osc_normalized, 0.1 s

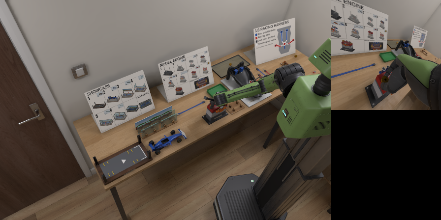R 289 -452 147, 17 -9 -98, -48 -88 -1, 8, tips 15 32 124, 15 65 125, 7 44 65, -10 42 57. Base. Camera 747 606 1447, -9 -63 -77, -99 14 0

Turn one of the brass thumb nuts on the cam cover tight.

[0.002, -0.003, -0.004, 0.012, 0.009, 0.066, 1.00, -0.011, -0.027, 0.006, -0.007, 0.031, 0.007, 0.000, 0.000, 0.013, 0.000, 0.000, 0.009, 0.000, 0.000, 0.000]
